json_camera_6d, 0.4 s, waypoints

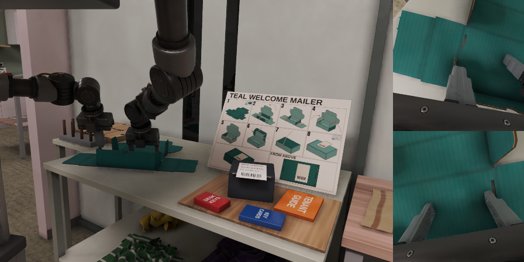R -191 98 1070, 0 82 57, 100 5 -7, 82. L -344 45 1026, 0 82 57, 100 4 -7, 0. Base. Camera 350, 3 -98 -22
{"right": {"position": [-0.191, 0.098, 1.070], "rotation": [0.085, -0.571, 0.816, 0.996, 0.046, -0.071], "gripper": 0.082}, "left": {"position": [-0.344, 0.045, 1.026], "rotation": [0.083, -0.566, 0.820, 0.996, 0.044, -0.071], "gripper": 0.000}, "base": [0.000, 0.000, 0.000]}

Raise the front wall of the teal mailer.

{"right": {"position": [-0.190, 0.109, 1.071], "rotation": [0.084, -0.564, 0.821, 0.996, 0.044, -0.072], "gripper": 0.082}, "left": {"position": [-0.339, 0.001, 1.079], "rotation": [0.080, -0.693, 0.716, 0.997, 0.044, -0.070], "gripper": 0.001}, "base": [0.000, 0.000, 0.000]}
